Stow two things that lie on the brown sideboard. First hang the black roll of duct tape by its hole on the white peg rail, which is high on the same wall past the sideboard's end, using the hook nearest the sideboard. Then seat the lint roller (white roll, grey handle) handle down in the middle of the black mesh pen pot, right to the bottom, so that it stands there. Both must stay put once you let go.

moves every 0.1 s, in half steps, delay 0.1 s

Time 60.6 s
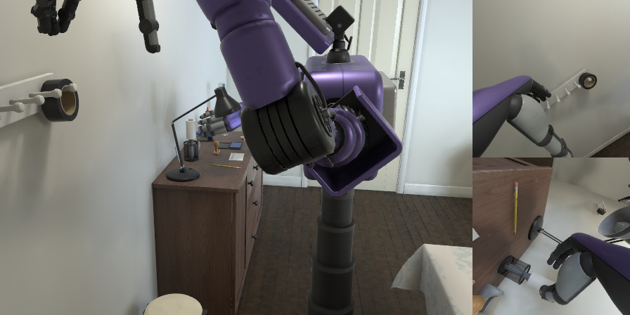C518 R468667867410530530470503405070t523534718i537630719m507630720r478629712l452632691e644645816 L436519500485598510597517480168t526519716i537318718m507317719r478316713l451319680e526549430

hold
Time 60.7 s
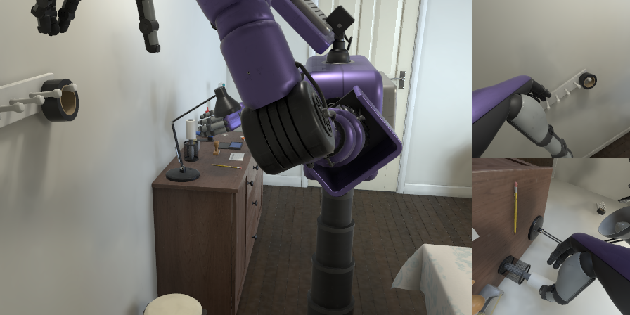C518 R468667867410530530470503405070t523534718i537630719m507630720r478629712l452632691e644645816 L436519500485598510597517480168t526519716i537318718m507317719r478316713l451319680e526549430

done
